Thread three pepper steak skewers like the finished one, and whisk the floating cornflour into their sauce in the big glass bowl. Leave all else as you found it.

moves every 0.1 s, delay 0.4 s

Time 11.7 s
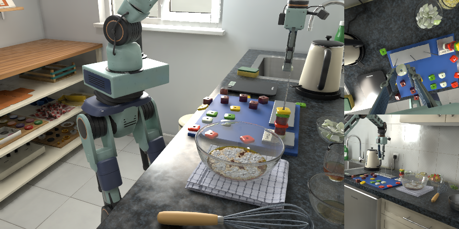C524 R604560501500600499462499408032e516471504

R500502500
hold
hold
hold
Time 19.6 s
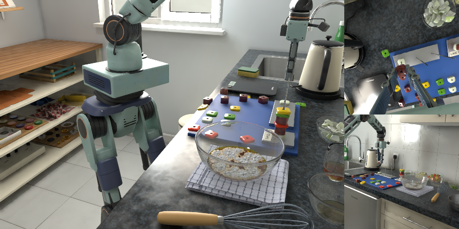C524 R607572504501600499461500408028e522477504

R500514500
R500506500500500500519
R500502500
hold
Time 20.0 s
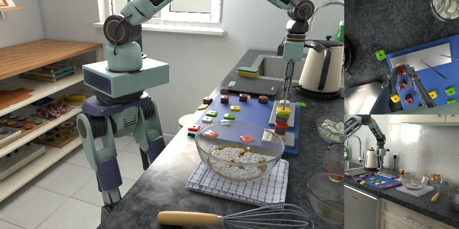C524 R607588504500600500461500408028e526482503

hold
hold
hold
R485494505
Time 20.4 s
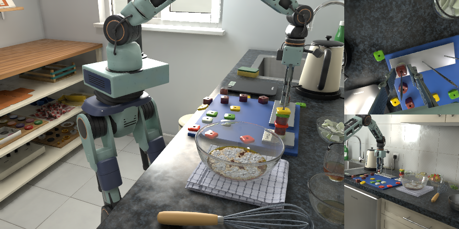C524 R607591504500600499461500408046e527483503

R470488509
R460487501500501499500
R456491488500503500500e467471492
R457496473500505501500
R460498465500506501500
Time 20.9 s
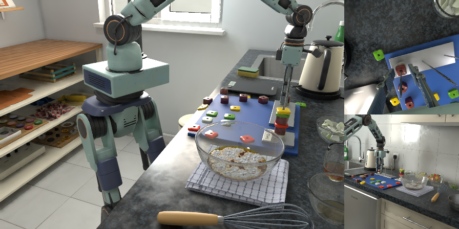C524 R604590504500600500461500408047e526481503

R461499463501506500500
R462499462501505500500
R462499462500505501500
R462499462500506501500
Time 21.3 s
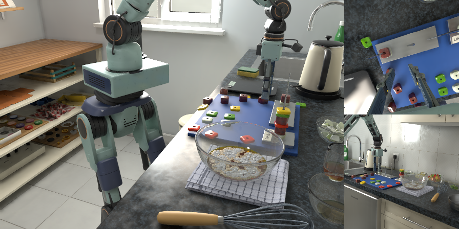C524 R586586500501600499457499409047e512468501

R463499463500506501500
R463499463500506501500
R461499462500506501500
R463499462499505500500
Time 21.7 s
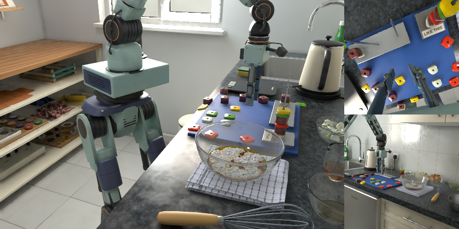C524 R568586483502600500450500413047e500462497

R462499462499505500500
R462500463500505500500
R467504467500505501500
R474509474500504501500
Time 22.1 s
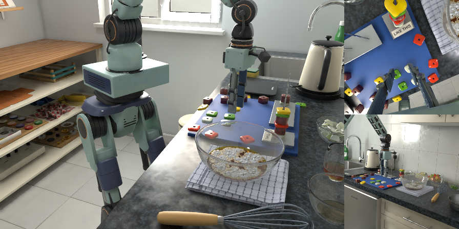C524 R551585467501600500442501418047e490458494

R486508485
R494505495
hold
hold
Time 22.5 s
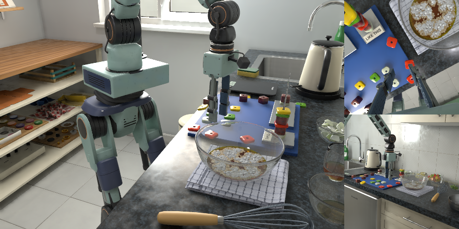C524 R535586451501600500436501423047e482457490

R501500500
hold
hold
R500500500
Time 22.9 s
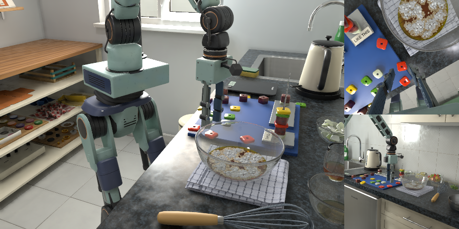C524 R531588447501600500435500424047e482458488

R500506500
R499515500500501500500
R499521500
R500522500
R500515500
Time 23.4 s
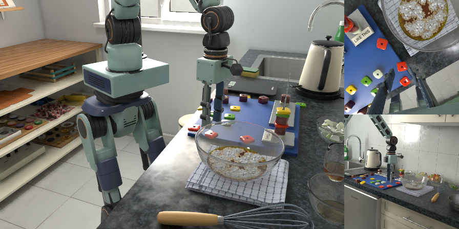C524 R531588447501600499435500424047e482458488

R500507500
hold
R500500500500500500484
hold
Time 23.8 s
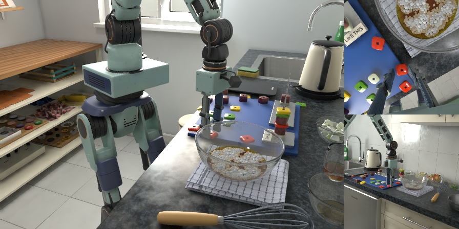C524 R531597447501600500434500425047e485461484

hold
hold
R501498500
R502485501
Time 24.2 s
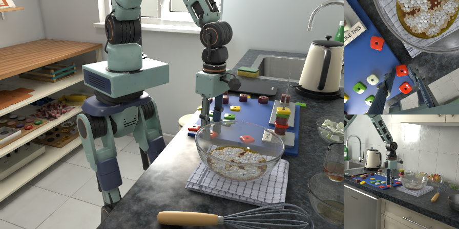C524 R531598447501600500434500425046e486462483

R506470504
R517468513499498500500
R530474523500496500500
R536479528500495500500
